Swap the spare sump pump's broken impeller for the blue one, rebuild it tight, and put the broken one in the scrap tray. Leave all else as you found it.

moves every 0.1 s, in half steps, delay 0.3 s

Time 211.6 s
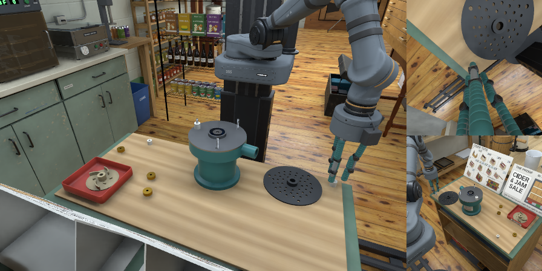C531 R592617385500600500408500538029e578497419

hold
R500502500
hold
hold
R500500500500500500483
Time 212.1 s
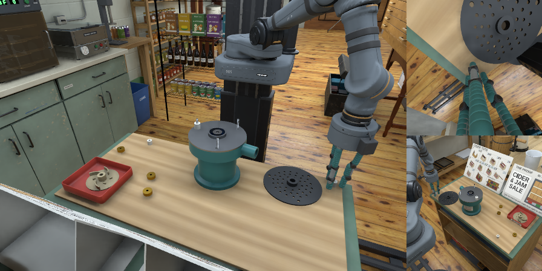C531 R592622385500600500408500538029e579501417

hold
hold
hold
hold
hold
R500500500500500500494
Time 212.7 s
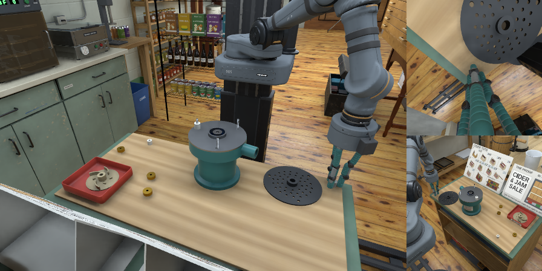C531 R592622385500600500408500538017e579501417

hold
R500494500
R500484500
R498460500
R492430501
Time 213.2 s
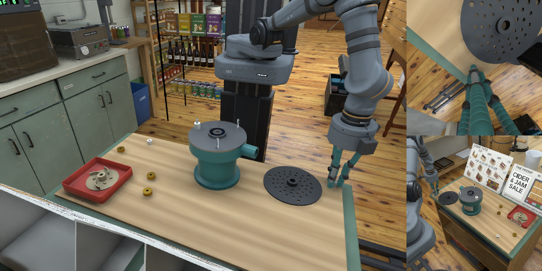C531 R592622385500600500408500538016e579501417

R471410501
R441406498
R416410495
R403416497
R399418497
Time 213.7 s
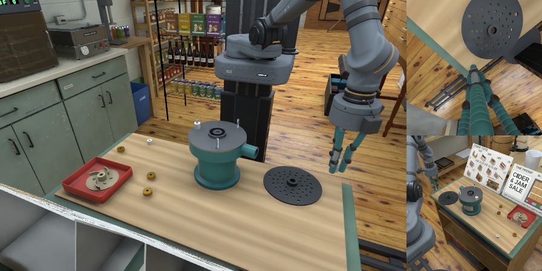C531 R590608385500600499407501538016e575491423

R399420497
R399420497
R397422496
R391430497
R385442496
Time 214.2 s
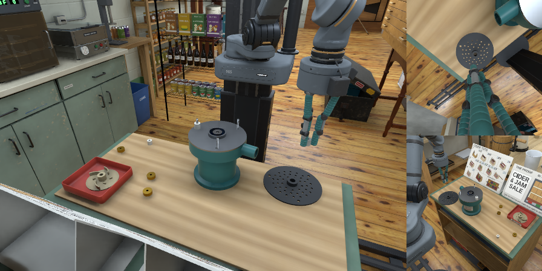C531 R565585384501600499408501538016e556478432

R379460495
R373478494
R375490494
R385498494
R409504496
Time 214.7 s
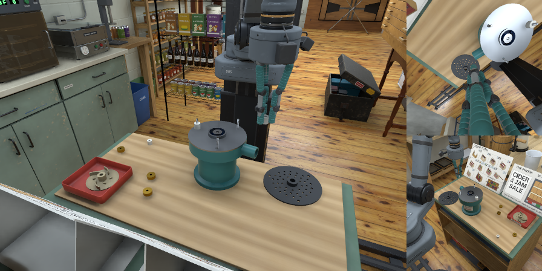C531 R533567383500600500408500538016e539473438

R440506498
R465506500
R486504500
hold
hold
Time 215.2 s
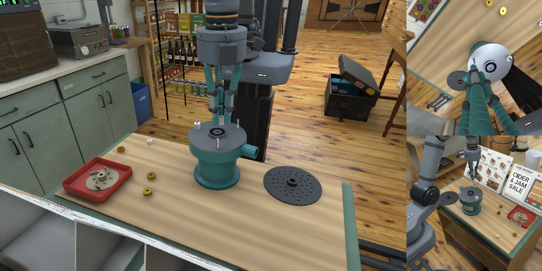C531 R508568382501600501408500538016e524475436

hold
R500522500
R500542500
R500546500
R500538500
R500528500
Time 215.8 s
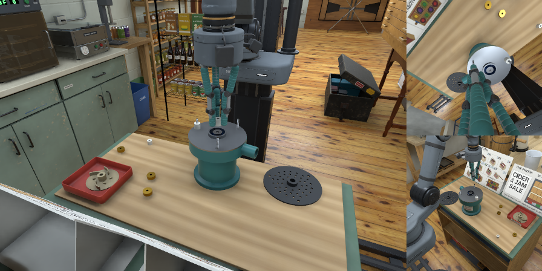C531 R507569382500600500408500538016e523476435

R500520500
hold
R500502500
hold
hold
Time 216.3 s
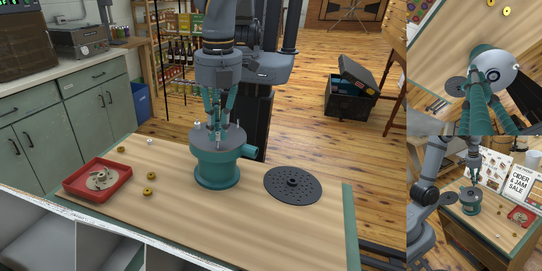C531 R507579382500600500408500538016e522478432

R500516500
R500532500
R500534500
R500526500
R500514500
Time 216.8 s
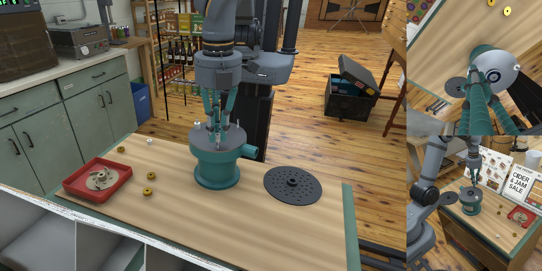C531 R507580382500600500408500538016e522479431

hold
R500504500500500500500
hold
R500504500500500500513
hold
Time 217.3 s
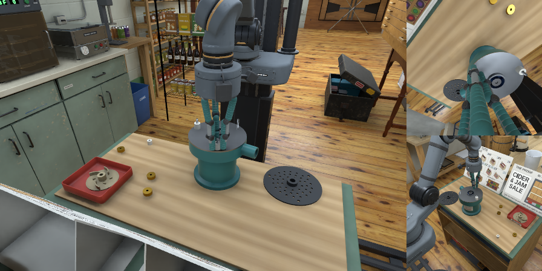C531 R507586382500600500408500538016e521480429

hold
hold
hold
R500504500
hold
hold
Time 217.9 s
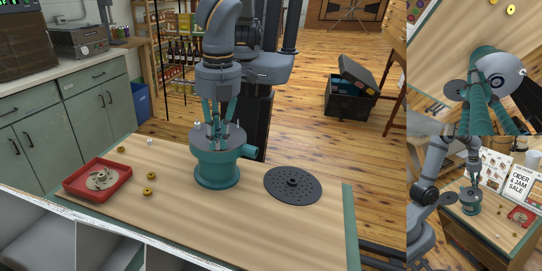C531 R507586382500600500408500538018e521480429

R500498500
R500482500
R498460502
R490440512
R475434526
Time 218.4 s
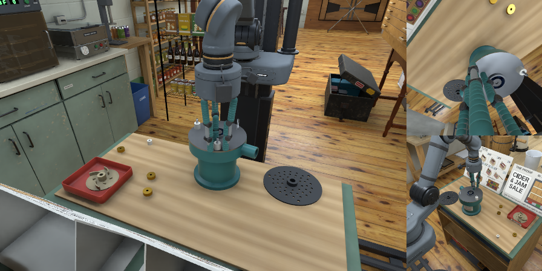C531 R507586382500600500408500538029e521480429

R446452554
R421478580
R409494592e466480557
R409500594
R413508592
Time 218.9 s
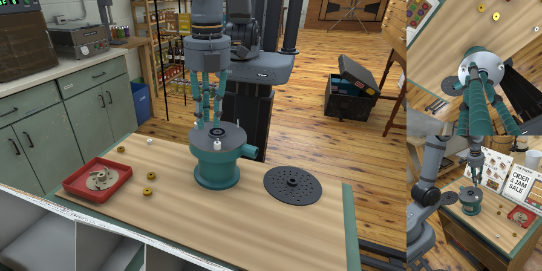C531 R499572390500600499408500538029e520474439

R411516592
R412534586
R419554581
R428574575
R433584570
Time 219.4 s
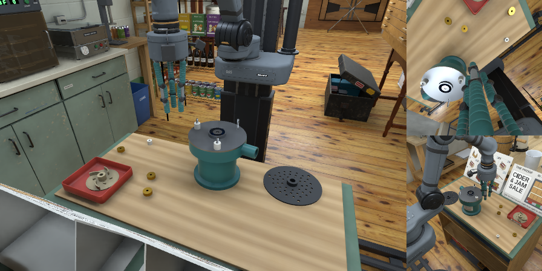C531 R475574415500600499408501538029e509470453

R436588566
R438588564
R445586557
R453578547
R471562527
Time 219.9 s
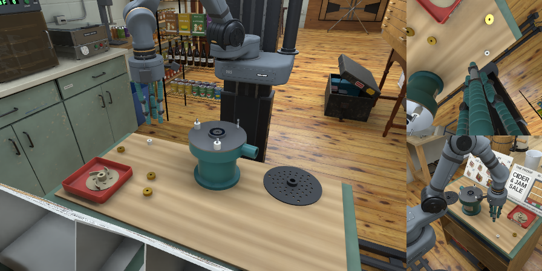C531 R458593433501600500407501538029e489475456

R488546510
R498524502
hold
R500500500500500502500
hold
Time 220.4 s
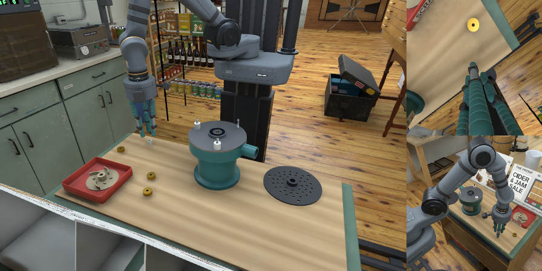C531 R448613443501600500408501538029e471486455

hold
R500516500
R500532500
R500536500
R500530500
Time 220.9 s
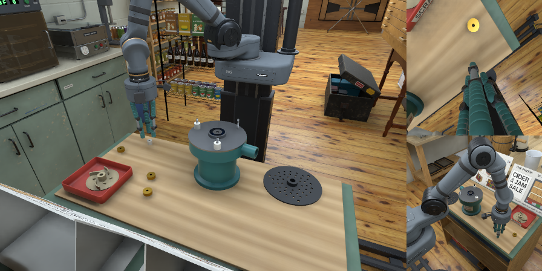C531 R448613443500600500407500538029e471486455

R500522500
R500514500
R500508500
hold
hold
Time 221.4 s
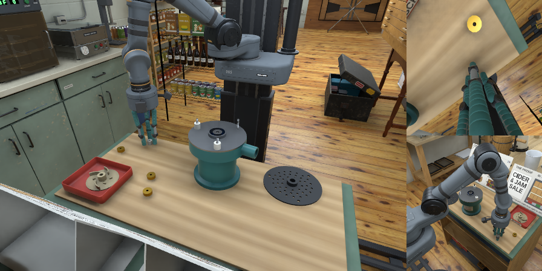C531 R448621443500600500407500538029e467492453

hold
R500500500500500500483
hold
hold
hold
hold
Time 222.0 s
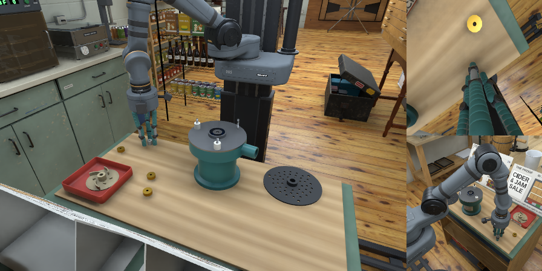C531 R448622443500600500408500538026e466493452

hold
R500492500500500500494
R500482500
R504460499
R509430497
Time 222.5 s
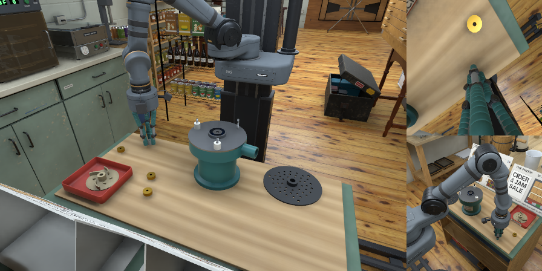C531 R448622443500600500408500538016e466493452

R524408490
R549400478
R569400465
R578404461
R582406460
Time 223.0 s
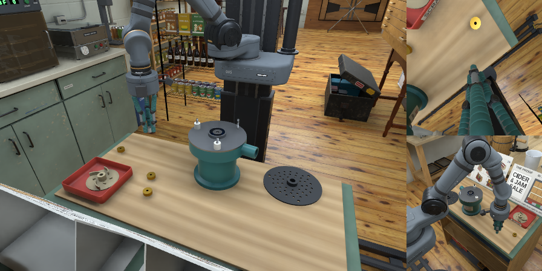C531 R451605442499600499408500538016e476482456

R582406460
R586412458
R593422455
R602440451
R611460446
